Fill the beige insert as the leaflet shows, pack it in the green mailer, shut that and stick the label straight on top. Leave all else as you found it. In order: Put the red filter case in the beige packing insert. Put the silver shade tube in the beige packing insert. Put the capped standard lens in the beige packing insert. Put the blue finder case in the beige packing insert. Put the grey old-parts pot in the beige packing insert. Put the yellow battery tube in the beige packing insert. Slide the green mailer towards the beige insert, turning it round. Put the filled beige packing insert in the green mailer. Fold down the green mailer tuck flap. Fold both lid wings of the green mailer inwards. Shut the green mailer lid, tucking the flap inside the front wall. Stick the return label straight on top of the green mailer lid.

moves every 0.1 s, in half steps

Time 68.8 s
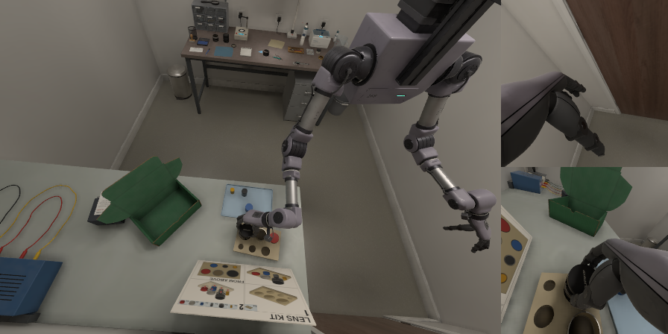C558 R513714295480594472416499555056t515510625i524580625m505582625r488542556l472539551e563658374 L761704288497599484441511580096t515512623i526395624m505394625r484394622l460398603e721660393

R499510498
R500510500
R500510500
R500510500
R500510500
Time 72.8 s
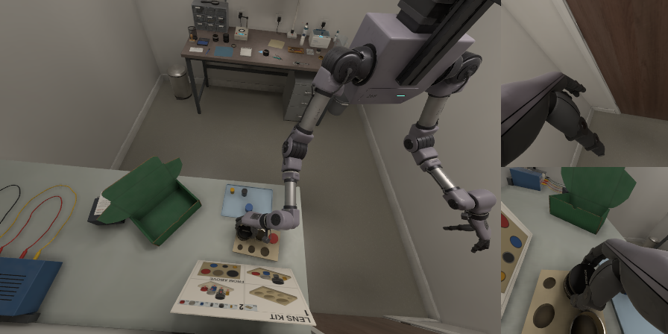C558 R512718294481594471416500555057t515510624i524581626m505582625r488543556l472540551e563658372 L761704288497599484441511580096t515512623i526395624m505394625r484394622l460398603e721660393

hold
hold
R496492500505500492500
R492486496511500485500
R492486495514500480500
R496490495514500480500
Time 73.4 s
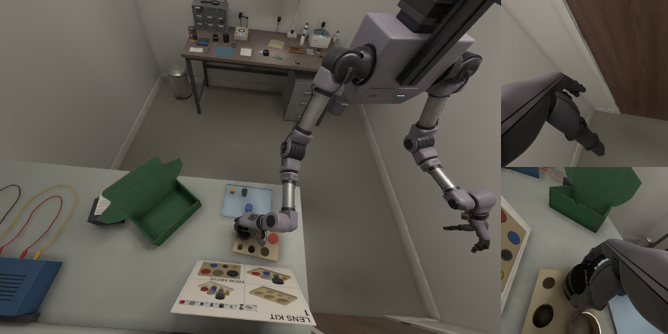C558 R511716294492597478417505555057t515510624i524581626m505582626r488543556l472540551e560656369 L761704288497599484441511580096t515512623i526395624m505394625r484394622l460398603e721660393

R497494499514500480500
R500496500513500482500
R498498501508500488500
hold
hold
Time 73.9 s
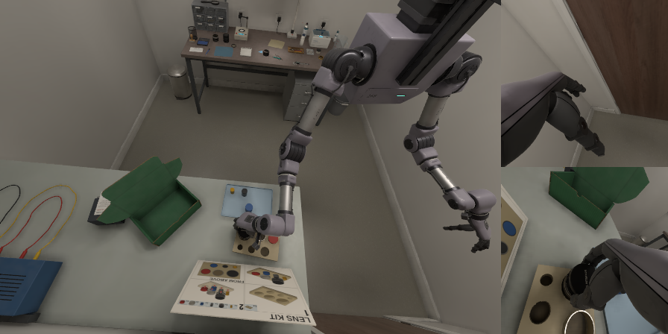C558 R511715294502599486418510556057t515510624i524581626m505582626r488543556l472540551e558652364 L761704289497599484441511580096t515512623i526395624m505394625r484394622l460398603e721660393

hold
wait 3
R502502499
R501506497504500499500
R501508497
R501508497
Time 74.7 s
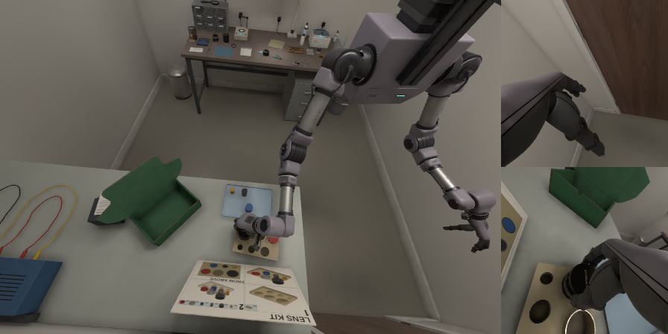C558 R511717294503599487418510556057t515510624i524581626m505582626r488543556l472540551e558651362 L761704288497599484441511580096t515512623i526395624m505394625r484394622l460398603e721660393

R500512500t500515499i500493499
R500512500
R497510499
R500508500
R500508500
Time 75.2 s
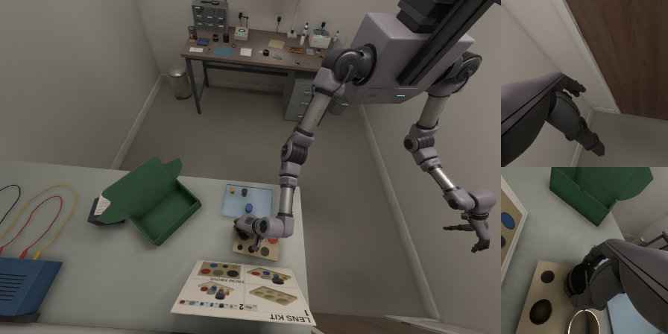C558 R511720294503599487418510556057t514510624i524581625m505582626r488543556l472540551e559651361 L761704288497599484441511580096t515512623i526395624m505394625r484394622l460398603e721660393

R500508500
hold
hold
hold
hold
hold
hold
Rt502516499i500494500
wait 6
R500500500t502512499i500494499m499493498
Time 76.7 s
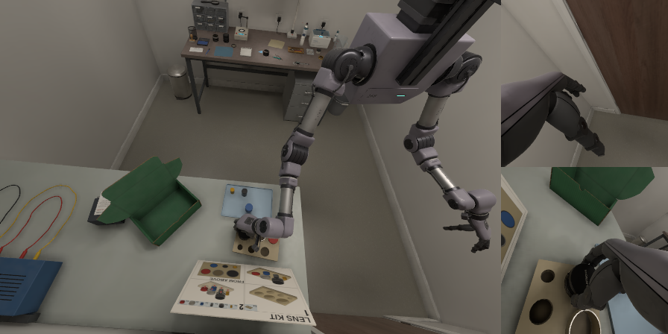C558 R511721294503599487418510556056t514510624i524581626m505583626r488543556l472540551e559651361 L761704288497599484441511580096t515512623i526395624m505394625r484394622l460398603e721660393

R500498500t501505500i500498500m500497500
Rt500499500i500501500m500501500
hold
Rt499499500i500501500m500501500
Ri500501500m500501500
Rt500498500i500503500m500503500
R500496500t500496500i500504500m500504500
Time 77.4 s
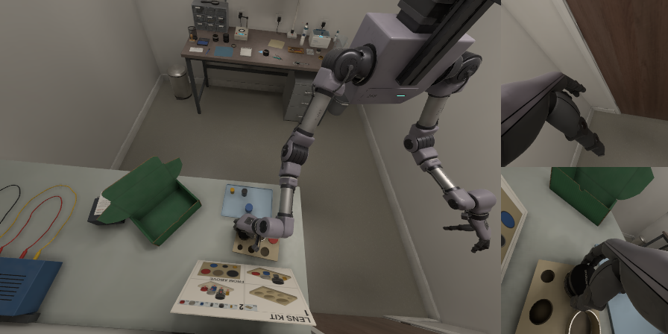C558 R511720294503599487418510556063t514507624i524584626m505586626r488543556l472540551e559651361 L761704288497599484441511580096t515512623i526395624m505394625r484394622l460398603e721660393

R500474500
R502452506501500502500t500498500i500503500r500498504l500498503
R506444532496496506500t501500500r500499505l501498505
R514454565492492512500t501501500r500499505l501498506
R520480593487490516500r500499506l500499505
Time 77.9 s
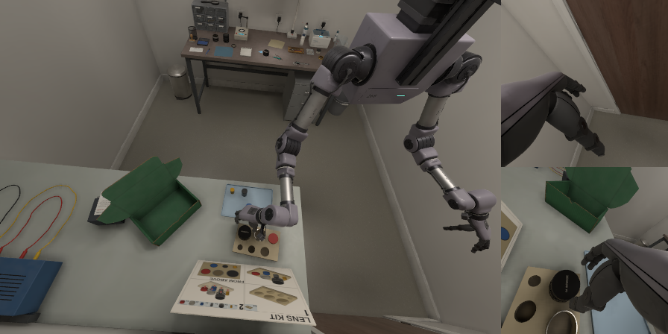C558 R513709303497598483415507552068t515505624i524588626m505588626r488542561l473538557e555656374 L761704288497599484441511580096t515512623i526395624m505394625r484394622l460398603e721660393

R525498606486488518500
R526512608487488516500r500499504l500500502
R523516602486490514500
R516514584489492511500
R512510560494496507500
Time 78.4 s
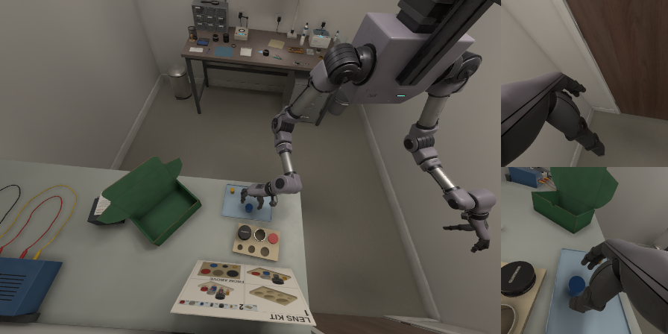C558 R519711327486595471410501544068t515505624i524588626m505588626r489540565l473538559e553661410 L761704289497599484441511580096t515512623i526395624m505394625r484394622l460398603e721660393

R507506529497498503500
hold
R500500500
hold
hold
hold
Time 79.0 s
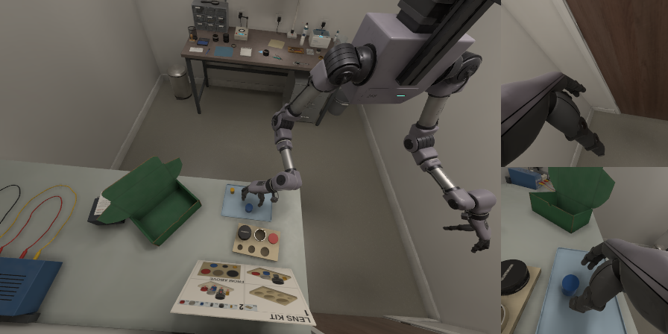C558 R519712330486594470410500544068t515505624i524588626m505588626r489540565l473538559e554661414 L761704288497599484441511580096t515512623i526395624m505394625r484394622l460398603e721660393

R495514491t500502500m500498500
R491528482t500506500i500496500m500495500
R490532480501500502500
R491532482t500505500m500495500
R494532489t500504500i500496500m500495500
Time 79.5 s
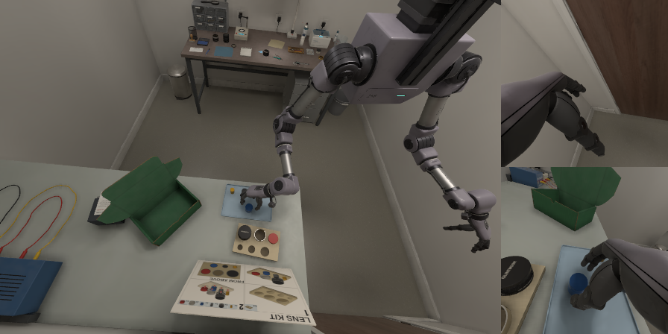C558 R517718326485594470410499544058t515511624i524584626m505583626r489540565l473538559e556662410 L761704288497599484441511580096t515512623i526395624m505394625r484394622l460398603e721660393

R498528494i500496500
R499516498t501500500i500501499m500499499
R500506500t500505500i500499500m500497499
Rt500501500i500498500m500500499
Rm500500501
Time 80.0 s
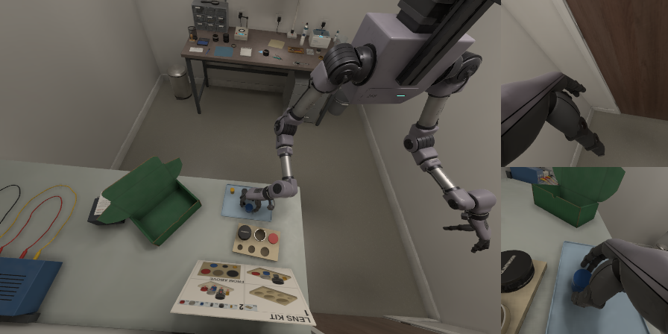C558 R517722325485594470410499544050t515515624i524581625m505579625r489540565l473538559e557663408 L761704288497599484441511580096t515512623i526395624m505394625r484394622l460398603e721660393

Rt500501500i500499500m500499501
Rt500504500i500497500m500496500
Ri500495500m500494500
Rt500504500m500494500
Rt500504500i499495500m500495500
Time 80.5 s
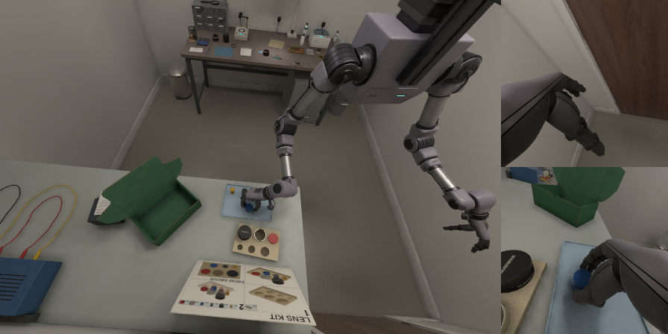C558 R517722325485594470410499544040t515519624i523575626m505573626r489540565l473538559e557663408 L761704288497599484441511580096t515512623i526395624m505394625r484394622l460398603e721660393

Ri499494500m500495500
Rt500504500i499494500m500494500
Rt500499500i499494500m500499500
Ri500497500
Rt500506499i500497499m500497499
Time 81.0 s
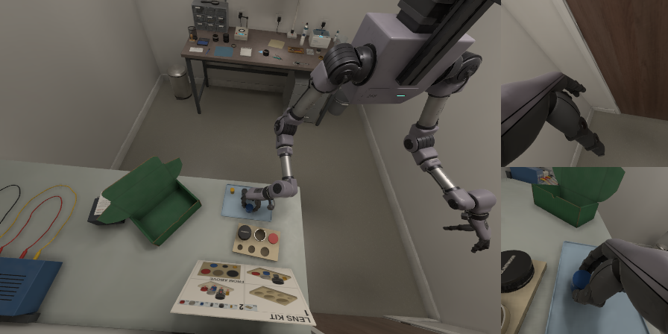C558 R517722325485594470410499544035t515519624i522569626m505570626r489540565l473538559e557662408 L761704288497599484441511580096t515512623i526395624m505394625r484394622l460398603e721660393

Rt501513498i500496499m500494498r500500497l500500498
Rt501510499i500497499m500495499
R500494500t501510498i500496499m500495498r500500497l500500497
R500472500t501510498r500500497
R500448496l500500498
R504428482501496502500r500500497l500500498
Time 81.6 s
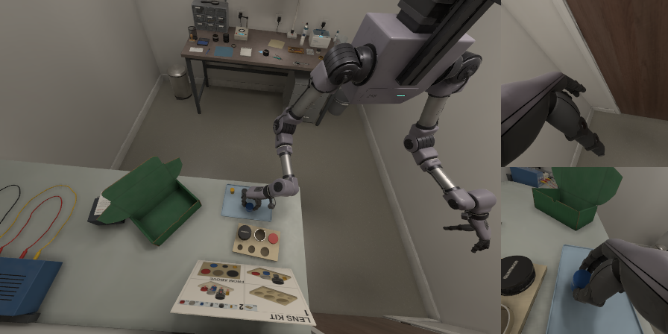C558 R517716325485594470410499544033t515521624i522569625m505569625r489540561l473538556e555662409 L761704289497599484441511580096t515512623i526395624m505394625r484394622l460398603e721660393

R514422463502492499500t501511498i500495499m500494498r500501497l500500498
R526446433502486499500t501513498i500494499m500493498l500501498
R536480408500482500500t501514497i499493498r500501497l500501498
R543498392500480500500r500501498l500501498
R542500395500478500500l500501498
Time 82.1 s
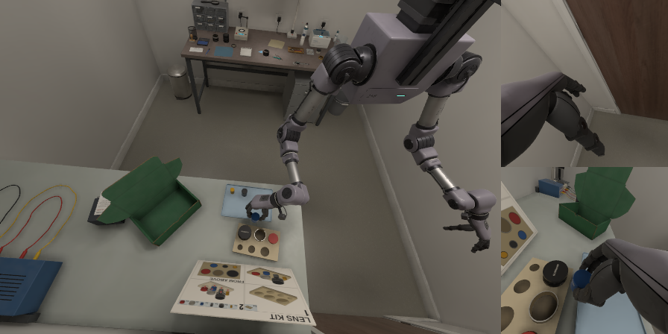C558 R524706306489595469405499532033t515522624i522569625m505569625r488542557l473539553e561663394 L761704288498599484440512580096t515512623i526395624m505394625r484394622l460398603e721660393

R539500398498478501500r500501499
R540502395498478501500
R540504402498480501500
R535510412500482500500
R524526440500488500500
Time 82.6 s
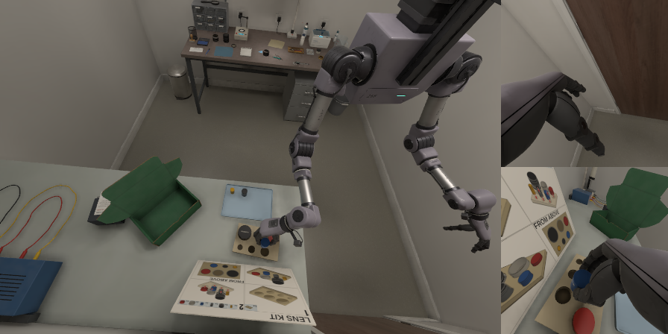C558 R534707279494595468401499513033t515522624i522569625m505569625r488543556l472540551e573660373 L761704288498599484441512580096t515512623i526395624m505394625r484394622l460398603e721660393

R513540465497494499500
R504550488
R501546497500498500500
R500528500
Rt501512498i500495499m500494498l500501499
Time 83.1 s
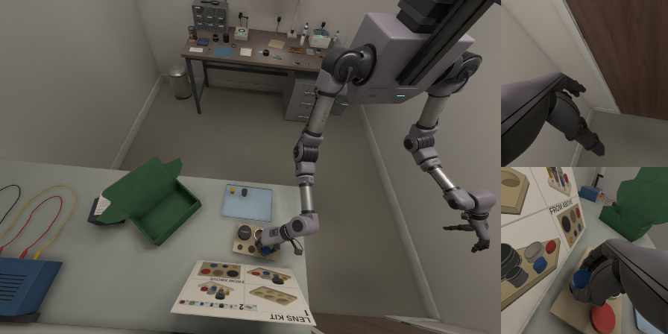C558 R536717275496595468400499510033t515522624i522569625m505569625r488543556l472540551e575659368 L761704288497599484441511580096t515512623i526395624m505394625r484394622l460398603e721660393

Rt501509498i500496499m500495498
hold
hold
Rm500495499
hold
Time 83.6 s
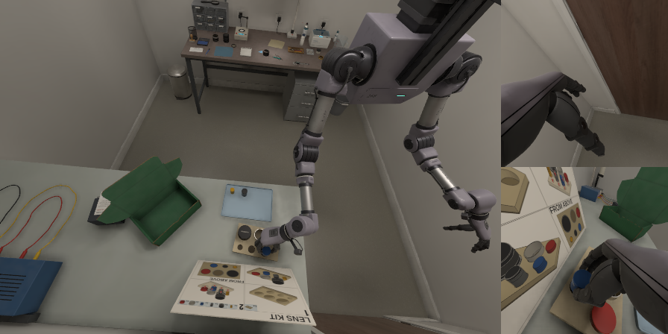C558 R536717275496595468400499510033t515521624i522569625m505569625r488543556l472540550e575659368 L761704288497599484441511580096t515512623i526395624m505394625r484394622l460398603e721660393

hold
R500502500
R498508501
R498510501
R497512499
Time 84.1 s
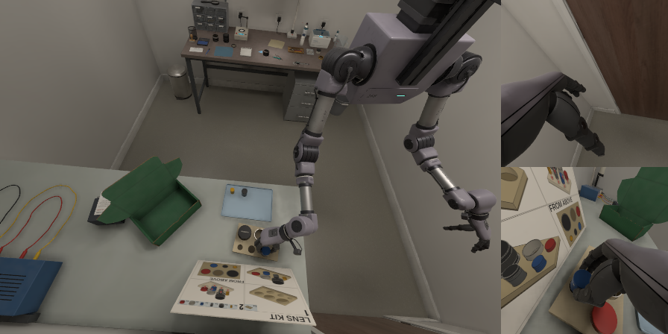C558 R535718275496595468400499510033t515521624i522569625m505569625r488543556l472540550e575658368 L761704288497599484441511580096t515512623i526395624m505394625r484394622l460398603e721660393

R499510498
R500510500
R501512502
R500512500
R500512500
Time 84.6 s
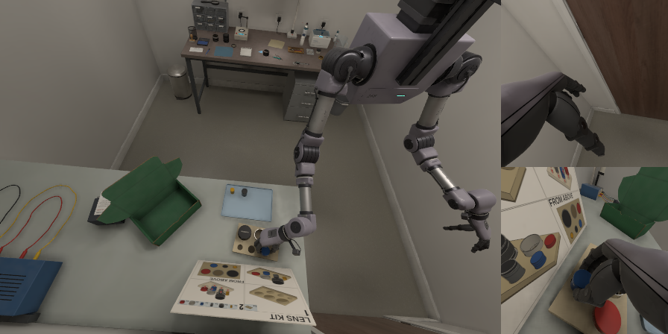C558 R535721275496595468400499510033t515521624i522569625m505569625r488543556l472540550e576658366 L761704288497599484441511580096t515512623i526395624m505394625r484394622l460398603e721660393

R500510500
Rt501511498
Rt501513498i500495500m500494499
Rt501514497i500494499
Rt501515497m500494498
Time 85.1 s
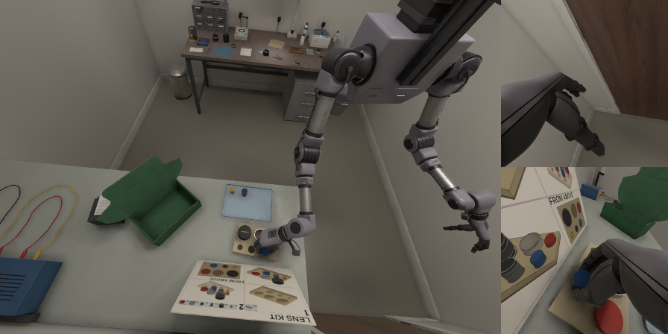C558 R535722275495594468400498510033t515521624i522569625m505569625r488543556l472540550e576658366 L761704288497599484441511580096t515512623i526395624m505394625r484394622l460398603e721660393

Rt501509499i500496499m500496499
R503502501t500501500i500499500m500499500
R503500501t500499500i500501500m500501500
hold
Rt500499500i500502500m500501500
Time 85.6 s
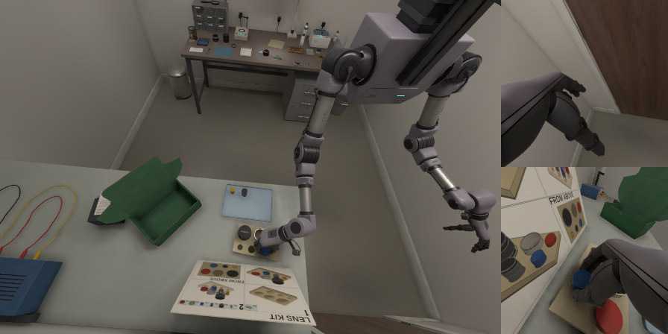C558 R535722275496595468400499510036t515519624i523570625m505570625r488543556l472540550e576658366 L761704288497599484441511580096t515512623i526395624m505394625r484394622l460398603e721660393

Rm500501500
Rt500497500i500504500m500504500
hold
R498492501t500498500m500505501
R498470501t500501500
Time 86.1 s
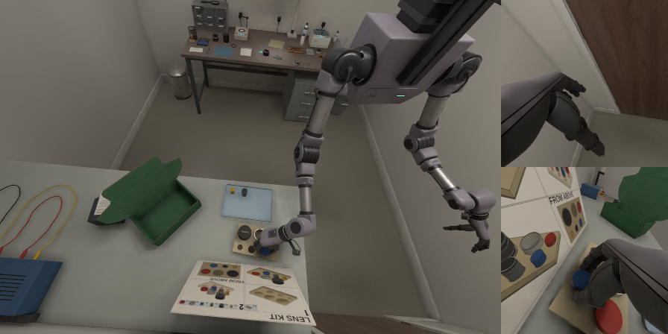C558 R535722275496595468400499510043t515517624i523574625m505574625r488543556l472540550e576658367 L761704288497599484441511580096t515512623i526395624m505394625r484394622l460398603e721660393

R496448508500504500500i500502500r500499503l500499503
R490440531500508500500r500498506l500499504
R482450560500514500500i500501500r500497507l500499504
R474474585500520500500r500499506l500499505
R472492596499524498500r500500504
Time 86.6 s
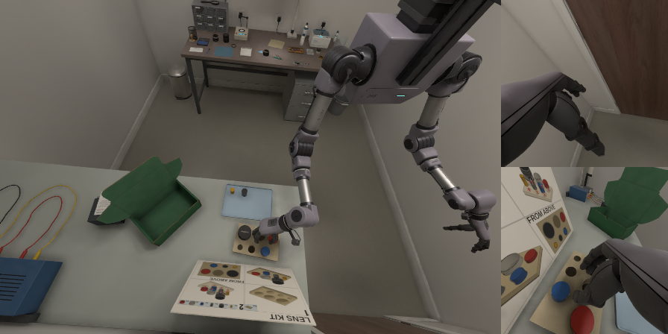C558 R532709286493594468402499519043t515518624i523576625m505576625r489540563l473539555e571662378 L761704288497599484441511580096t515512623i526395624m505394625r484394622l460398603e721660393

R472502600499524498500r500500503l500499504
R470502601500524500500l500499502
R471502599502524499500
R469500599502524499500
R471500599500524500500
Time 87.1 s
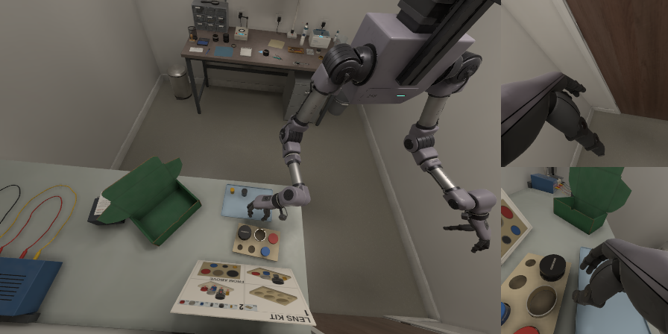C558 R525710313487594470408500540043t515518624i523576625m505576625r489540566l473538559e562664399 L761704288497599484441511580096t515512623i526395624m505394625r484394622l460398603e721660393

R471502599500522500500
R471502599502520499500
R470500597502518499500
R470500597500516500500
R475502586500514500500
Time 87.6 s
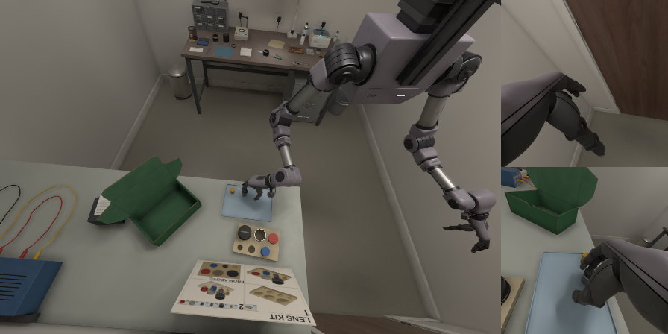C558 R517710339482594472417501556043t515518624i523576625m505576625r489540566l473538559e550658420 L761704288497599484441511580096t515512623i526395624m505394625r484394622l460398603e721660393

R479500570502510499500
R487500545502506499500
R494500519
hold
hold
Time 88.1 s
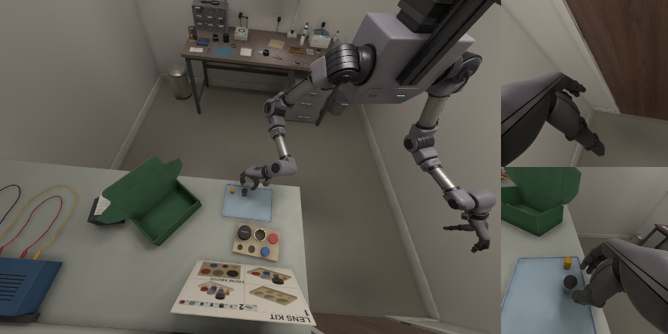C558 R514710350481594473420500560043t515518624i523576625m505576625r489540566l473538559e544653428 L761704288497599484441511580096t515512623i526395624m505394625r484394622l460398603e721660393

hold
hold
R493512492
R485526484
R484532480
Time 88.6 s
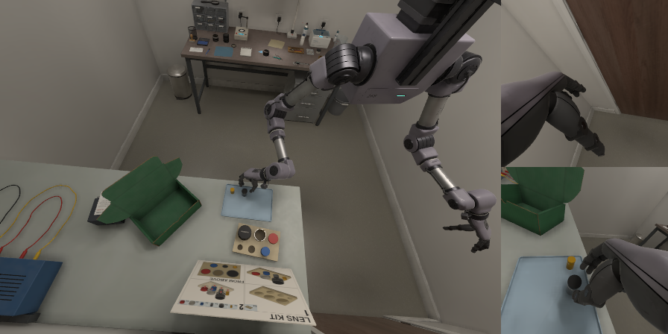C558 R512713348481595474420500560043t515518624i523576625m505576625r489540566l473538559e544654426 L761704288497599484441511580096t515512623i526395624m505394625r484394622l460398603e721660393

R487534483
R492532490
R496526495
R499514498
hold
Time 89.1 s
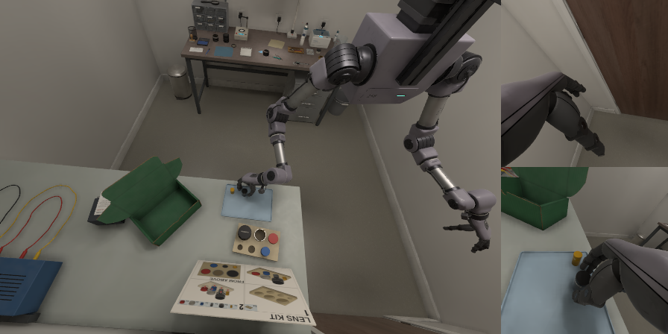C558 R511720346481595474420500560043t515518624i523576625m505576625r489540566l473538559e547656422 L761704288497599484441511580096t515512623i526395624m505394625r484394622l460398603e721660393

R500500500
hold
Rt500502500i500498500m500498500
Rt500505500i500495500m500495500
Rm500495500
Rt500505500i500495500m500495500
Rt500504500i500495500m500495500
Rt500504500i500495500m500495500
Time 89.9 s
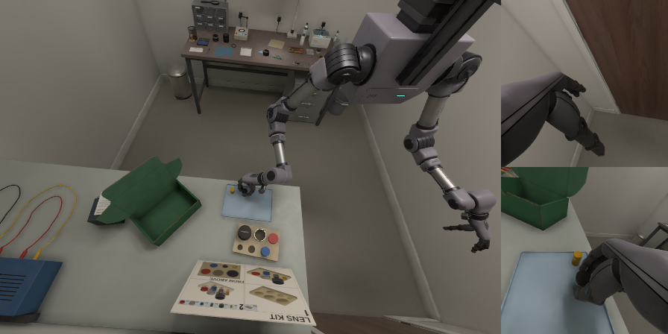C558 R511720346481595474420500560030t515524624i522569625m505569625r489540566l473538559e547656422 L761704288497599484441511580096t515512623i526395624m505394625r484394622l460398603e721660393

Rt500504500i499495500m500495500
Rt500499500i499495500m500499500
Rt500503499i500498499m500498499
Rt501509498i500497499m500496498r500500499l500500499
Rt501516496i500496498m500494497r500500497l500500497
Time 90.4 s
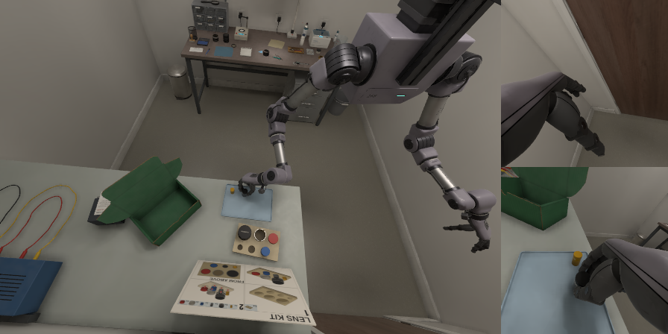C558 R511720346481595474420500560026t515525624i522566625m505566625r489540565l473538559e547656422 L761704288497599484441511580096t515512623i526395624m505394625r484394622l460398603e721660393

Rt501516496i500494498m500493497
R500496500i499493498r500500497
R500476500t501514497r500500497l500500498
R499452498l500500498
R500430487500498500500m500493498r500500497l500500498
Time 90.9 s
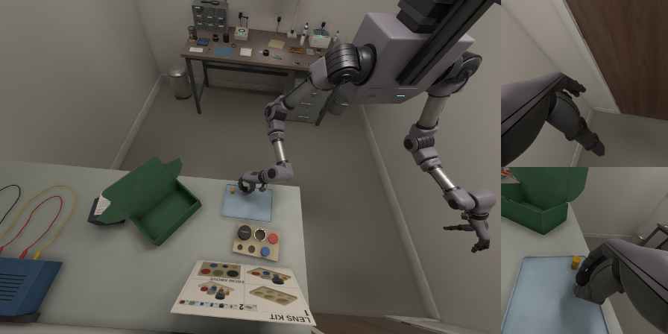C558 R511713345481594474420500560024t515526624i522566625m505566625r489540561l473538555e544655423 L761704289497599484441511580096t515512623i526395624m505394625r484394622l460398603e721660393

R504422471500496500500r500501497l500501498
R510444441500490500500
R514474412500484500500
R516494396500482500500r500501498l500501498
R515500398500482500500
